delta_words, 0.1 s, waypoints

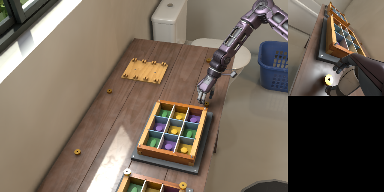R 212 1040 1104, -1 100 0, -75 -1 -66, 39, tips 13 14 104, 19 65 105, 5 65 106, -8 34 56, -18 33 50. Base. Camera 1076, -5 67 74, 100 7 0

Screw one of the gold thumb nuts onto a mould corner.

R right 1 down 15 near 1 open 1t500500500i500500500m500501499r500500500l501499500 B500500500
